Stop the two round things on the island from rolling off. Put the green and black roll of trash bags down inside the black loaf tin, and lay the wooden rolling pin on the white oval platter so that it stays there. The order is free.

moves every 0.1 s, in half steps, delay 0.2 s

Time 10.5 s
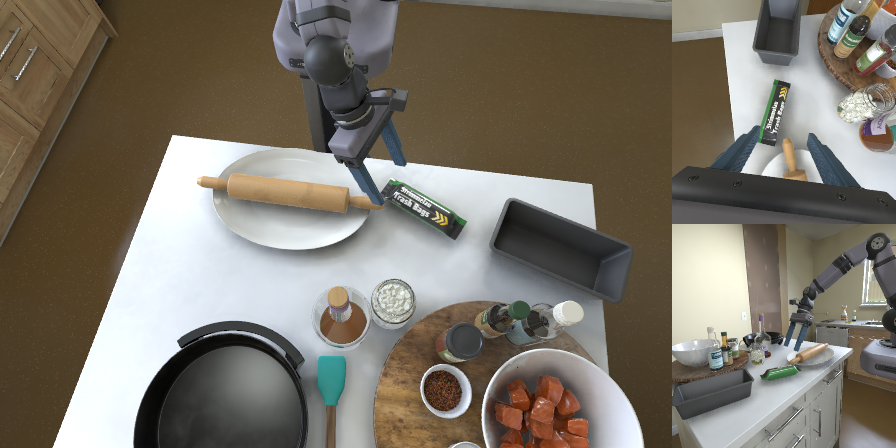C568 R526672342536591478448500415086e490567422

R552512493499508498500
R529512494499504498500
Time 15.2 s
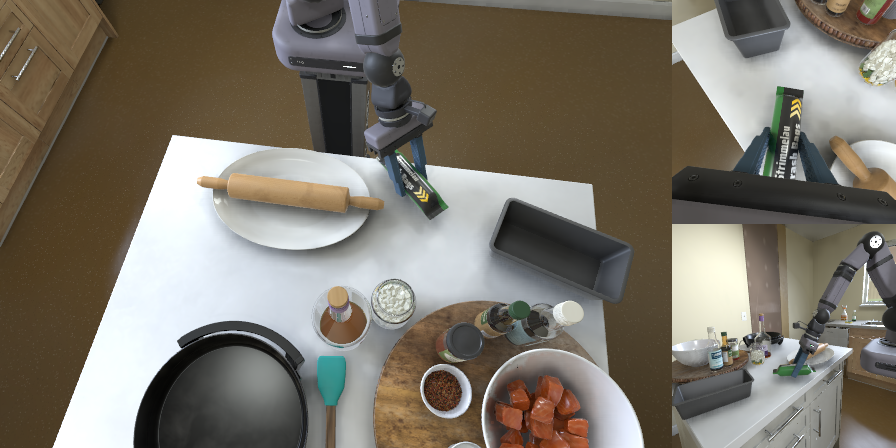C568 R535695354526590464418500442049e497569420

R513442490498494504500
R539434475498488504500
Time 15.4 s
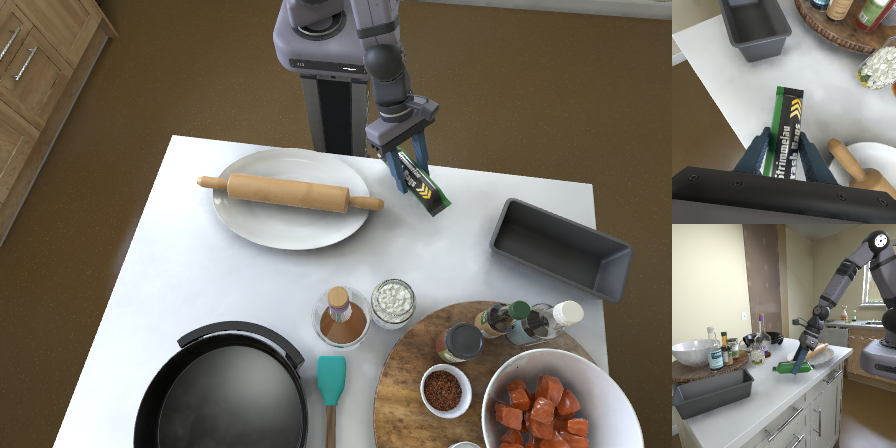C568 R535689354525590464419500441049e495567424

R563436461496484505500
R580450451496482505500
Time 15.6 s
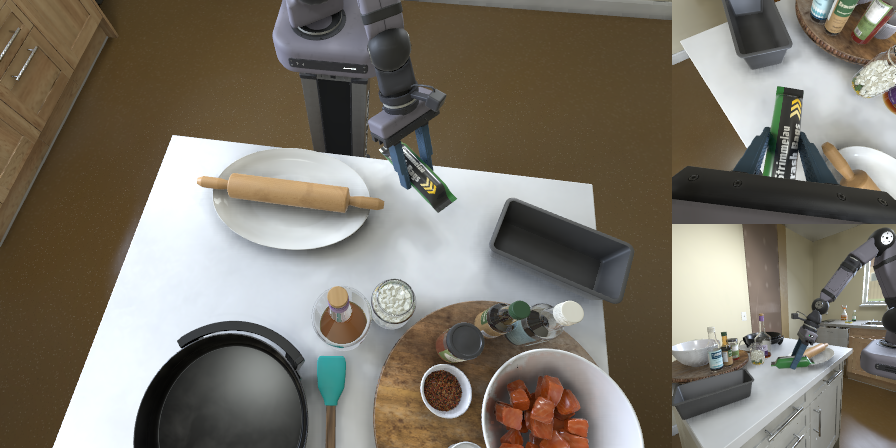C568 R539682351526590464422498438049e495566426

R590468447496482505500
R593480445493482504500
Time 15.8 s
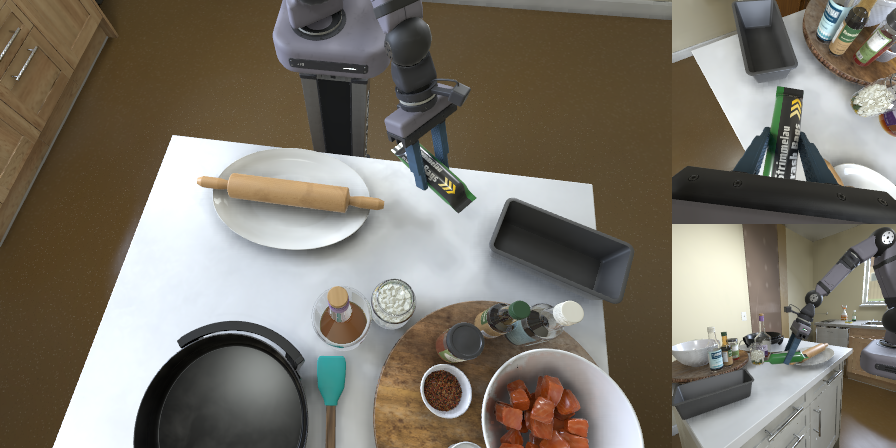C568 R547676346526590465426495433049e498568424

R595486444492482502500
R594488443494480501500
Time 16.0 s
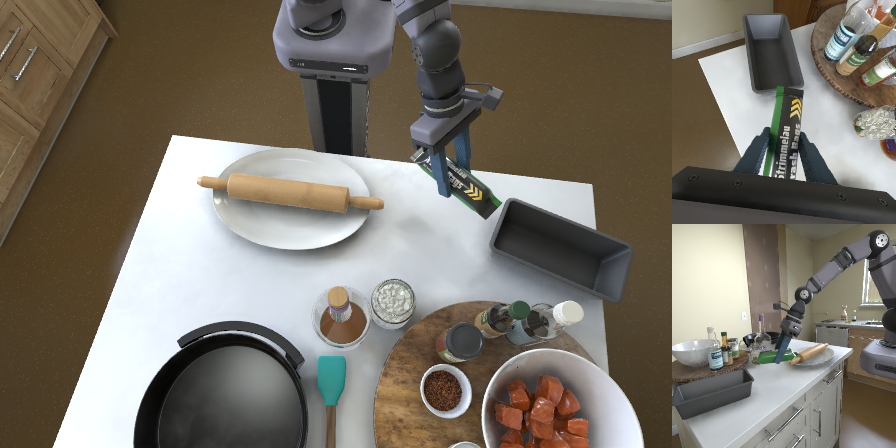C568 R557674339526590465431492428049e503571419

R594492443493480504500
R594496443492482502500
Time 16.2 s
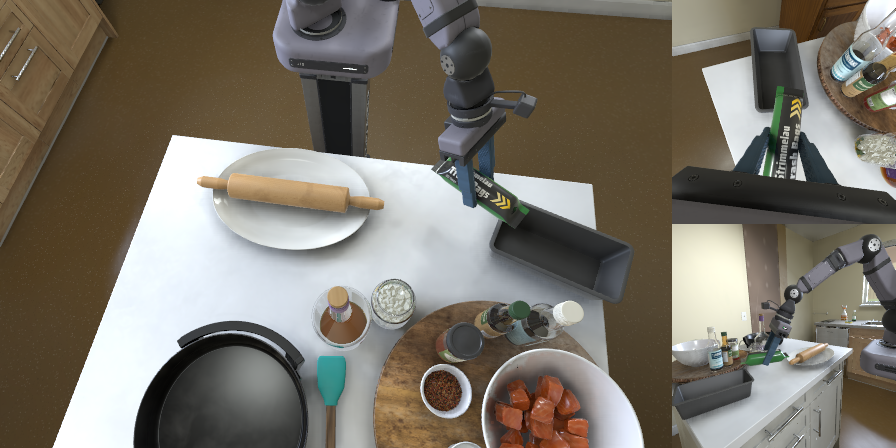C568 R567673333527590466437490423049e508575413

R594496443492484502500
R589496446494482501500
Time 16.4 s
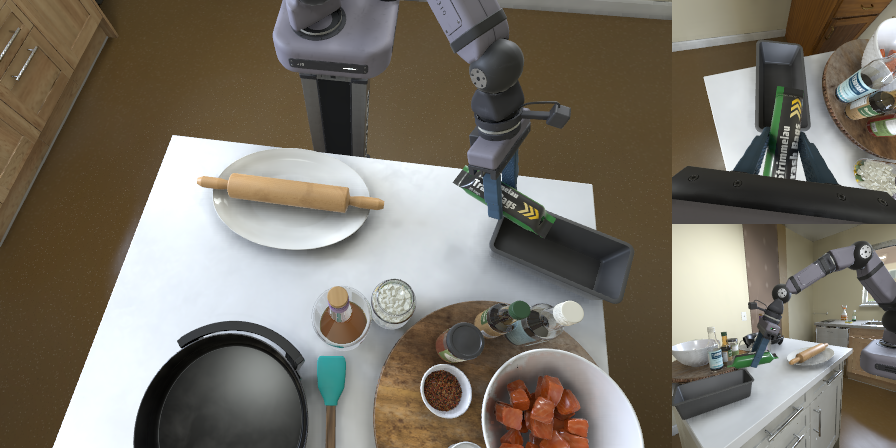C568 R578673327528590466442487419049e515582408

R582498450493484500500
R571500456493488500500
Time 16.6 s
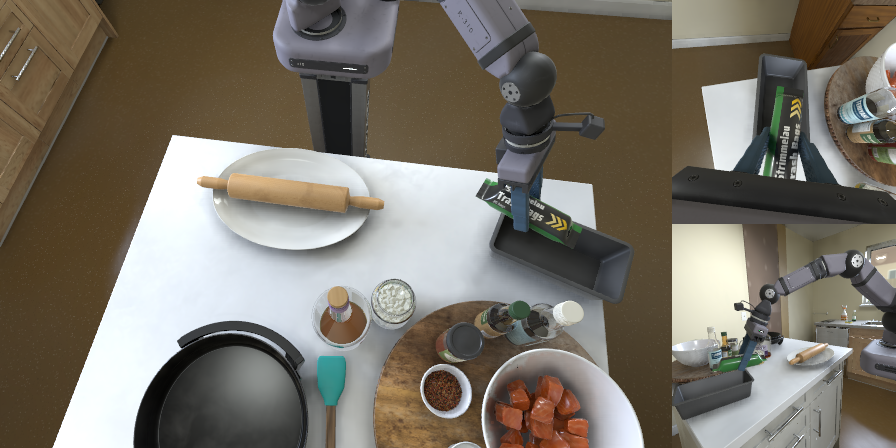C568 R587673321529590466448485416049e521590402

R561502462495490499500
R544508472
